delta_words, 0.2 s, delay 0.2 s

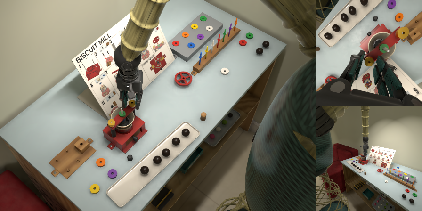R -94 1096 772, 0 100 -1, -99 0 17, 34. Base. Camera 2062, 0 83 56, 100 0 0

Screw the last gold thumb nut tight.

R left 6 up 35 near 8 ccw 5 B500500500
